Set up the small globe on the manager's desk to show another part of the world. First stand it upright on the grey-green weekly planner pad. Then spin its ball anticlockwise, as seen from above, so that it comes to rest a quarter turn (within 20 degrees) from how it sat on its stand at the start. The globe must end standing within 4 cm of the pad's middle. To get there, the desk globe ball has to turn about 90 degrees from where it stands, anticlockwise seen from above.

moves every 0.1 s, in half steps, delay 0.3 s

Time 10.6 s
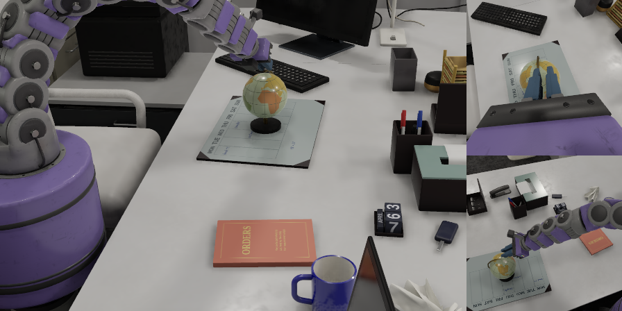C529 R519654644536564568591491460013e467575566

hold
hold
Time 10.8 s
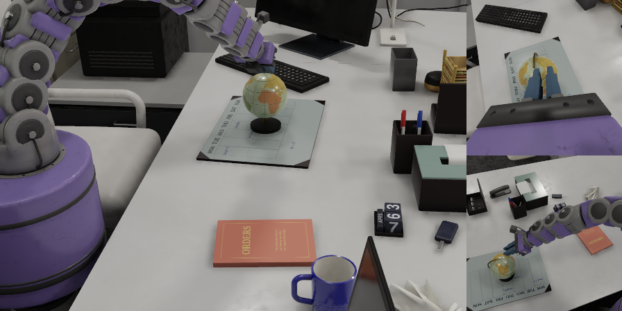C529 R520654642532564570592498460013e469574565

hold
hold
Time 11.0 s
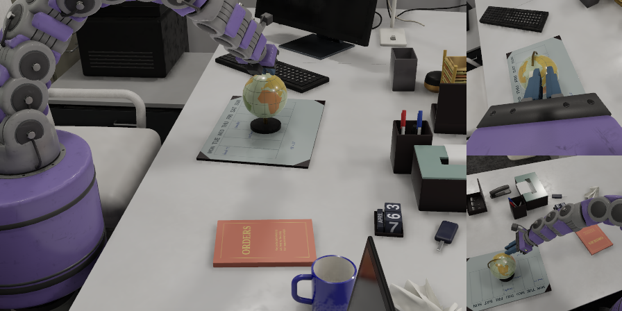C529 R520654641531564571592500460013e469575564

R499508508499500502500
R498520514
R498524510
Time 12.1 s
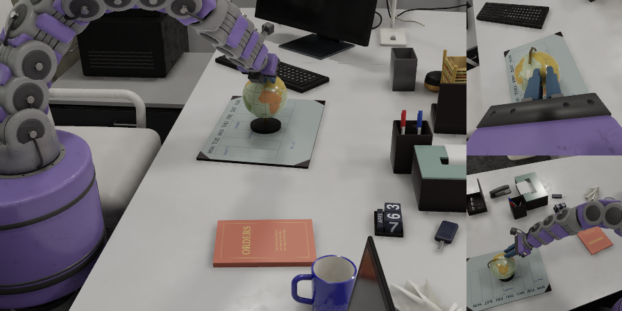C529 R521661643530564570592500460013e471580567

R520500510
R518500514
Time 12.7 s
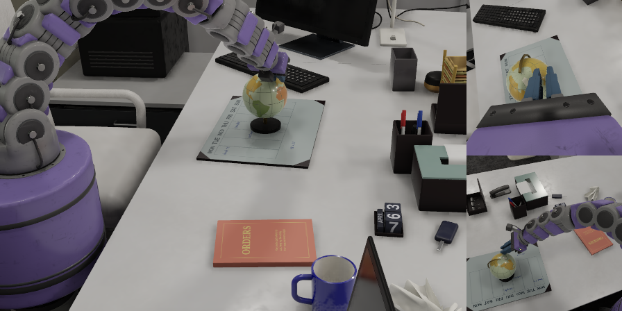C529 R528661645530564570592500460013e474581572

R497484503
R496470500
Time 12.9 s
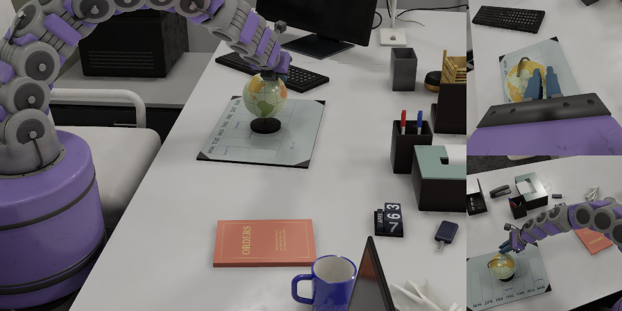C529 R529661646530564570592500460013e474582573

R496464499
R496476499
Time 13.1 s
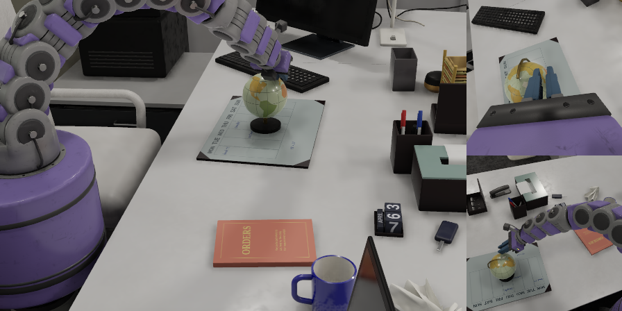C529 R529661647530564570592500460013e474582574

hold
R498498499
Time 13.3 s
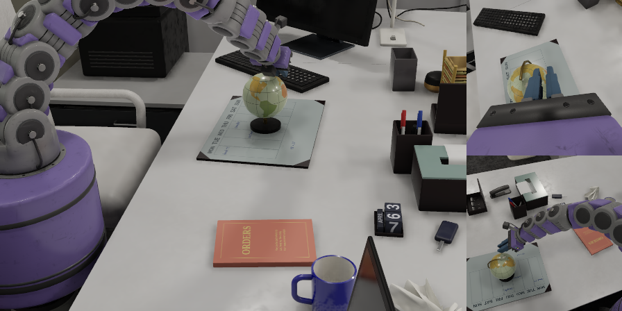C529 R529656647531564570592500460013e473578574

hold
R497494497500500500540
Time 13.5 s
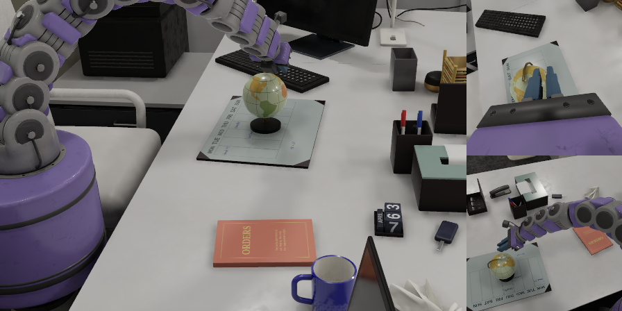C529 R529655647530564570592500460013e473577574

R492484482500500500540
R488470465500500500540
R483454446500500500540
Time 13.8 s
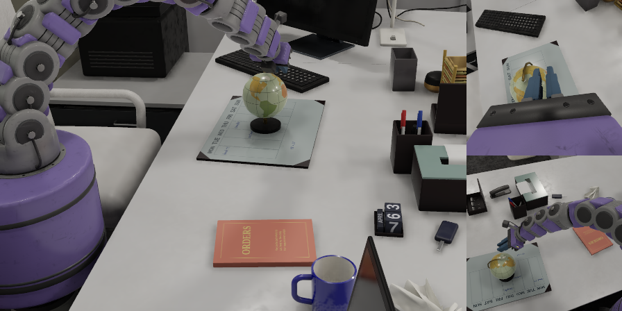C529 R529655647530564570592500460016e473577573

R482442432500500500540
R481438425500500500540
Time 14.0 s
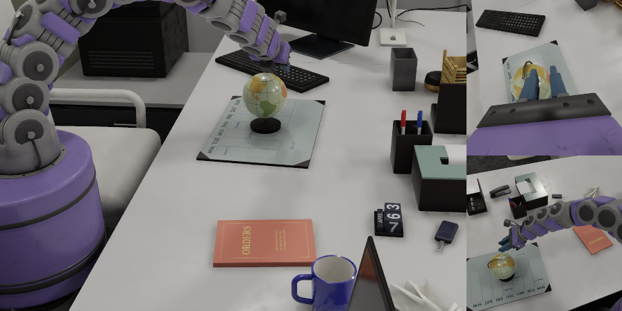C529 R528653643530564570592500460034e472574570

R481444430498500499540
R486450443498500499533
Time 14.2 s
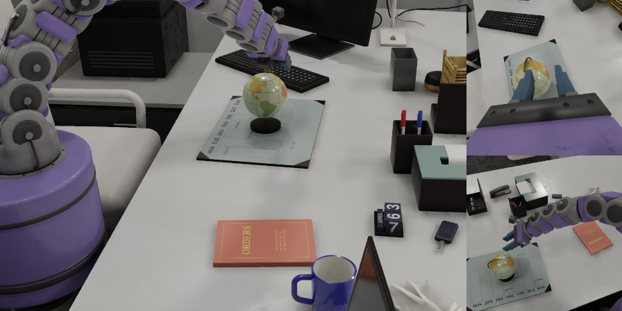C529 R526648638531564570592500460047e471572567

R488464456499498502500
R494480478
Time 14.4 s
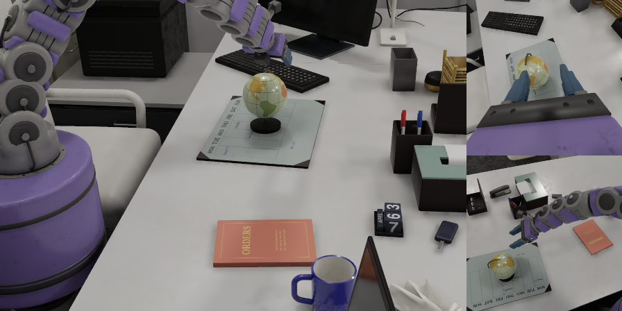C529 R524641628532564570591499459070e466563556

hold
hold
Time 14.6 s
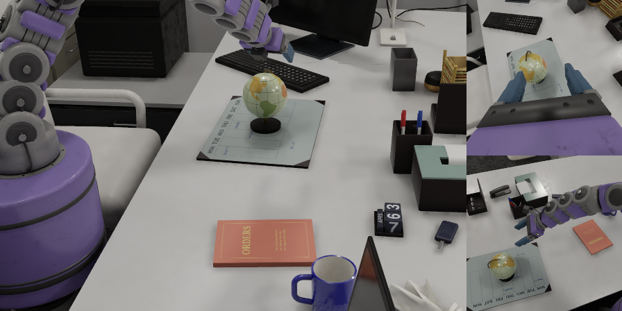C529 R523637623531564570592500460088e464560552

R496496499
R496496499
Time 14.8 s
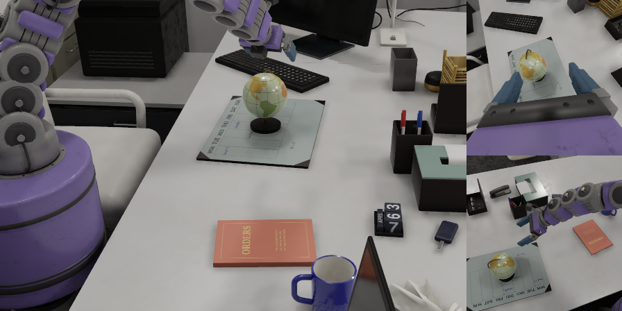C529 R523637622531564570592500460094e464560552

hold
hold
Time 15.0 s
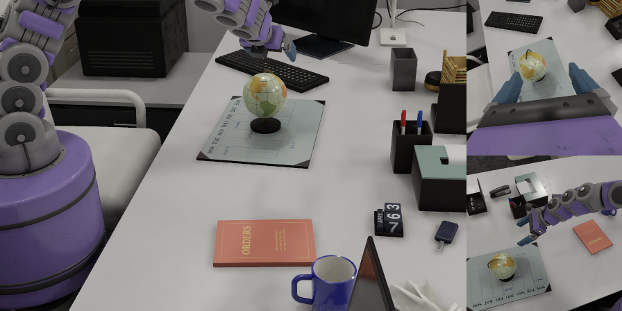C529 R523637622530565570592500460094e464560552

hold
hold
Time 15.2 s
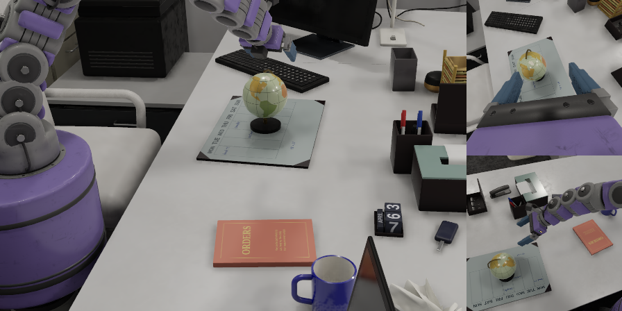C529 R523637622530565570592500460094e464560552

hold
hold
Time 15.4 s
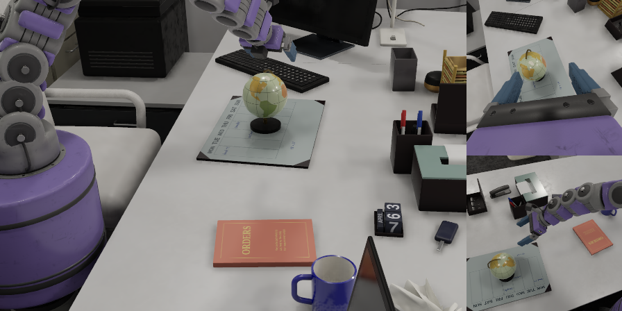C529 R523637622530565570592500460094e464560552

hold
hold
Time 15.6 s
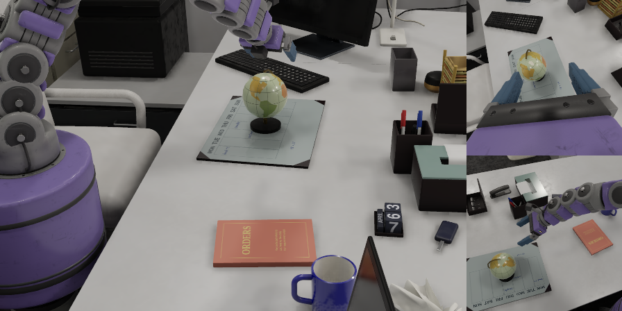C529 R523637622530565570592500460094e464560552

hold
hold
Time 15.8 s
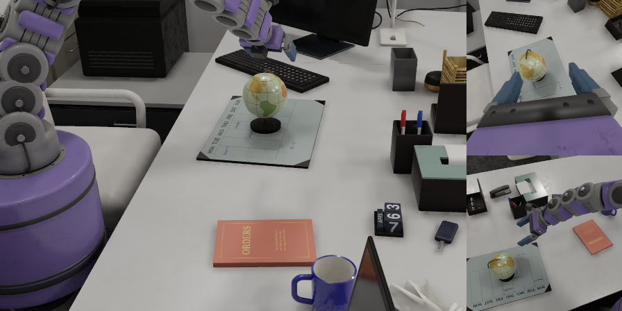C529 R523637622530565570592500460094e464560552

done
